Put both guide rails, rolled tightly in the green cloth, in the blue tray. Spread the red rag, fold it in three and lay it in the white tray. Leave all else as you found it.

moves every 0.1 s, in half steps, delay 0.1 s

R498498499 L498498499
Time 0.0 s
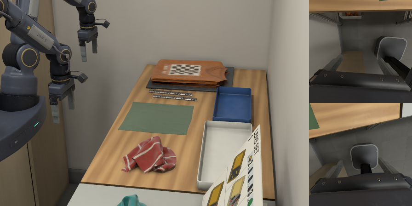C524 R416692641500600500471500404110e378579599 L424683774500600500471500404110e382578728

B503502501
B510508503
B520517506
B530525508
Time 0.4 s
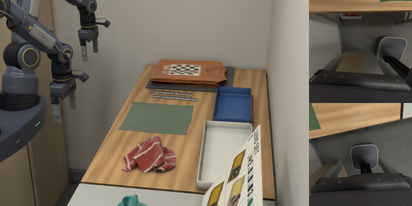C524 R418692642500600500472500404110e380579600 L426683776500600500472500404110e384578729

R504502502 B538532511
B543537513
B548542514
B551544515
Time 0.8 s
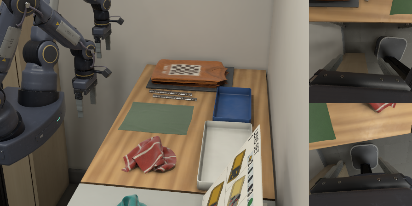C524 R438692653500600500475500403110e398579609 L441683787500600500475500403110e398578738

B551544515
B549542514
B545538513
B539532511
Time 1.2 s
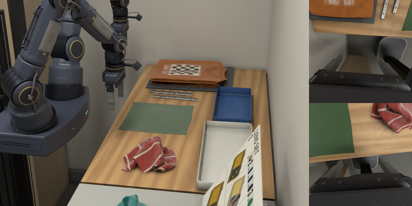C524 R463692669499600500479500402110e425579623 L461684803500600500479500402110e420578751

B531526509
B521518506
B512510504
hold
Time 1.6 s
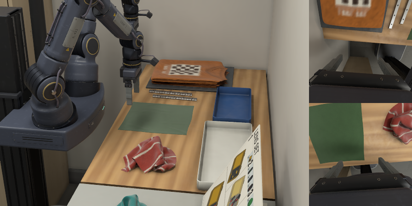C524 R477692678499600500481500402110e441579632 L471683811500600500481500402110e433578760

hold
hold
L500500500
hold
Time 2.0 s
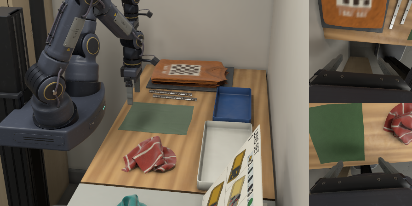C524 R477692678500600500481500402110e443579632 L471683812500600500482500402110e434578761

hold
hold
R500504491500480500490 L518508475500502500490
R504512482500458500476 L538520452500502500476
R507518475500442500500 L557528432500502500500
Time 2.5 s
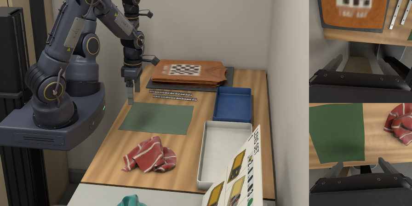C524 R477692677500600500486500401110e444579632 L472684810500600500481500402110e434578761

R508518473500436500462 L562530425500502500462
R507518472501432498500 L565532422501504498500
R507518472501430498474 L566534421501504498460
R507520470500428500500 L567534419500504500500
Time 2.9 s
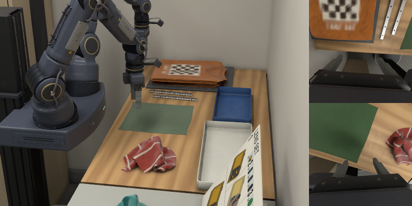C524 R479696672500600500530500404072e448582627 L485691796500600500479500402110e438579762

R507520470500430500486 L567534419498504499500
R507522472500430500500 L568534422499504497500
R507524470500430500492 L567538419501504498460
R507530472500432500500 L565544422500504500460
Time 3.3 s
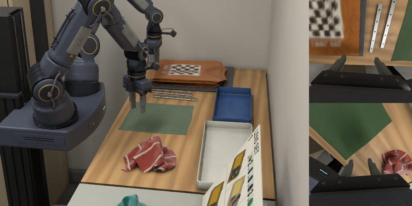C524 R481701667500600500572500431044e452585621 L499698779500600500477500403080e447582765

R507536472500434500500 L563552423500504500468
R506536478500444500500 L551550438
R504530482500458500500 L537540454
R500516491501478498500 L518520475
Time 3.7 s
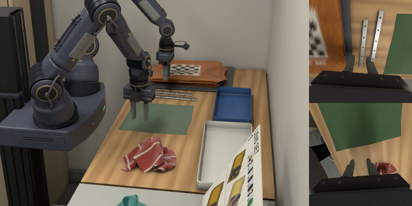C524 R483708661499600500595501470036e458590617 L512708764500600500474500403034e462589765

R498506495501492498503 L505506489499502497500
hold
L498498499
R498498499500500500496
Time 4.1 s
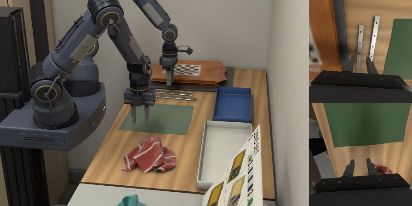C524 R483710660500600500598500480038e459591616 L515711761501600500474500404034e466591764

hold
hold
hold
hold
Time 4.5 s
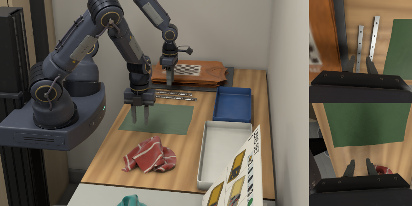C524 R483710660500600500598500480034e459591616 L515711761501600500474500404034e466591764

L496496498
R496498498
hold
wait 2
L498516504500500500503
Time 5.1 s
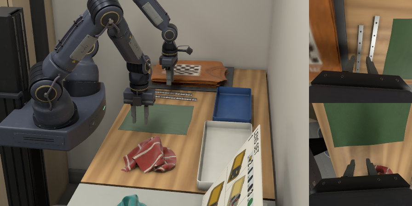C524 R483710660500600500598500480034e459591616 L514711761501600500474500404034e465591764

L499534506
L500542504500498500500
L500542500
L498540499500500500503
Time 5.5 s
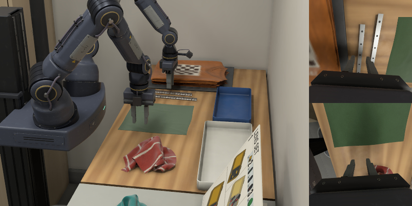C524 R483710660500600500598500480034e459591616 L515717762500600500474500403034e469594765

L498536499500500500495
L498522499
hold
L496498498500500500505
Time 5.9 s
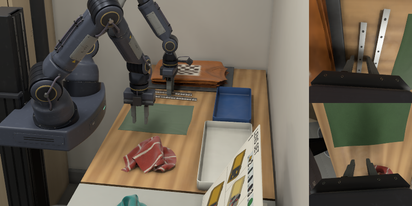C524 R483710660500600500598500480034e459591616 L515724762500600500474500403037e474598766

L496498498500500500468
hold
hold
hold
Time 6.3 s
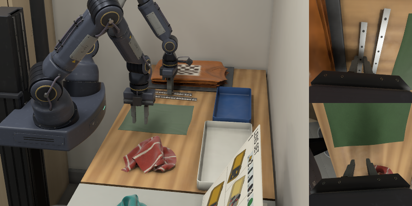C524 R483710660500600500598500480034e459591616 L515724762500600500474500403015e474598766

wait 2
L499472497
L499446493500504500500
L508436468501520498500
L514444438501540498500
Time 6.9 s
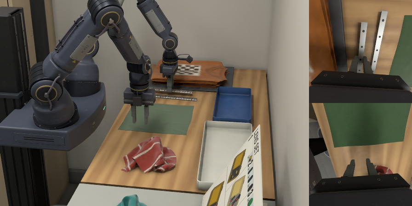C524 R483710660500600500598500480034e459591616 L515719762500600499474500404015e471595766

L523466409502558501500
L525486395502568501500
L525500390500570500500e539518479
L526500388499570497500
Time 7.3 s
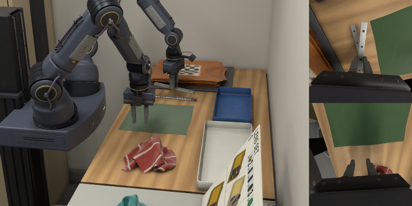C524 R483710660500600500598500480034e459591616 L519712746500600500441500419015e472593760

L525500390499570497500
L524500388498572499500
L525500390500570500500
L526498388500570500500
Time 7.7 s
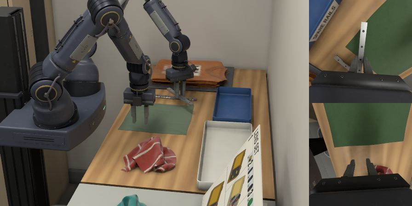C524 R483710660500600500598500480034e459591616 L524713723501600500409500459015e480597755

L525500390499568497500
L524504398499564497500
L515520425501548498500
L509534453500530500500
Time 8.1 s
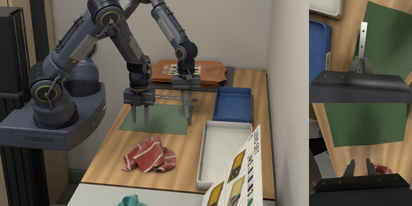C524 R483710660500600500598500480034e459591616 L530714701501600499400501507015e489604745

L503546479498514499500
L501546494500504500515
L497530501500500500509
hold
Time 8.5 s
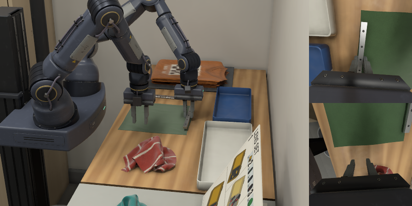C524 R483710660500600500598500480034e459591616 L531722695501600500402501521015e495611740

hold
hold
hold
hold
hold
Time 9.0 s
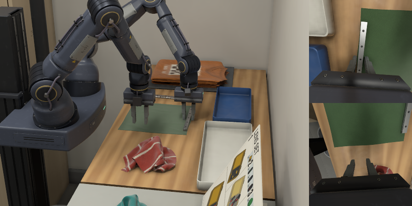C524 R483710660500600500598500480034e459591616 L531724695501600499402501521024e496611740

L498476499
L498452504500496500504
L494440522500482500500
L488448545500464500500
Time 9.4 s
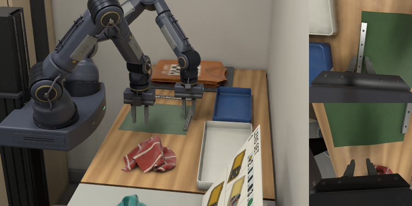C524 R483710660500600500598500480034e459591616 L531718695501600499402501518024e494609741

L483466565500448500500
L482484576500440500500e467474537
L480496579500436500500
L481496577499436502500
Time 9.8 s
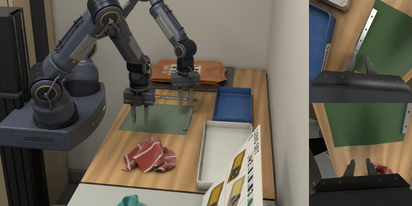C524 R483710660500600500598500480034e459591616 L528712709501600499402501482028e486601748

L480496579499434502500
L482496580500434500503
L482496580500434500500
L480496579500436500505
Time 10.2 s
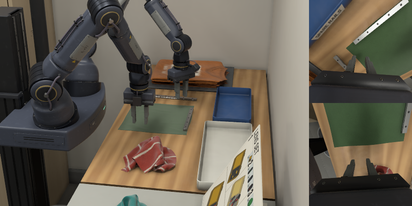C524 R483710660500600500598500480034e459591616 L525712725501600499421500439028e479596754

L480496579499436502500
L481496577501436503506
L483496574502440501500
L483496565500446500500
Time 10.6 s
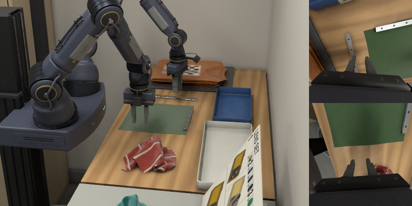C524 R483710660500600500598500480034e459591616 L521711742500600500456500410030e473593758

L488496541500468500500
L495498515500488500500
L498498499
hold
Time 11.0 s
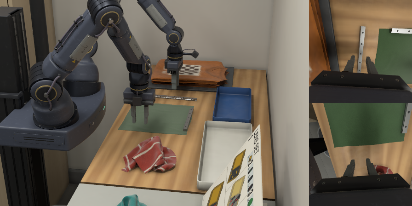C524 R483710660500600500598500480034e459591616 L520711749500600499475499403034e471592760

hold
L498498499
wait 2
L496516498500500500503
L495534497
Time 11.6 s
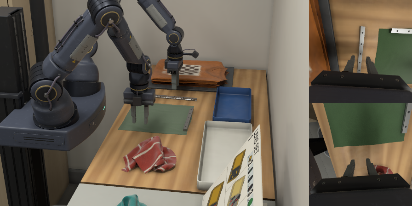C524 R483710660500600500598500480034e459591616 L520711749500600499475500403034e471592760

L495544497
L495542497
L496540498500500500503
L498536499501500498495
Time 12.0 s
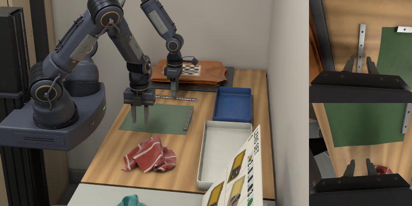C524 R483710660500600500598500480034e459591616 L519720748500600499475499403037e476596760

L498522499
L496508498500500500500
L498498499
L498498499500500500468
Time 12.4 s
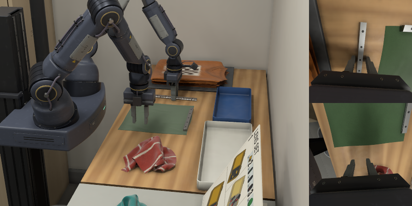C524 R483710660500600500598500480034e459591616 L519724748500600499475500403032e479599759

hold
L498498499
hold
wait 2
L498472499
